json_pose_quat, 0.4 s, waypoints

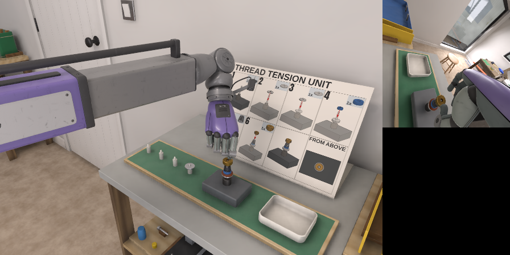R 694 -135 129, 0 0 -100, -64 -77 0, 16, tips 17 23 104, 17 71 105, 6 37 87, -9 31 79, -18 32 71. Base. Camera 239 -523 531, 58 66 -48, 74 -67 -3
{"arm": {"position": [0.694, -0.135, 0.129], "rotation": [0.000, -0.940, 0.341, 0.001], "gripper": 0.016, "thumb": [0.017, 0.023, 0.104], "index": [0.017, 0.071, 0.105], "middle": [0.006, 0.037, 0.087], "ring": [-0.009, 0.031, 0.079], "little": [-0.018, 0.032, 0.071]}, "base": [0.000, 0.000, 0.000]}

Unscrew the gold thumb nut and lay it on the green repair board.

{"arm": {"position": [0.691, -0.135, 0.106], "rotation": [0.000, -0.910, 0.414, 0.001], "middle": [0.006, 0.036, 0.087], "ring": [-0.009, 0.030, 0.078]}}
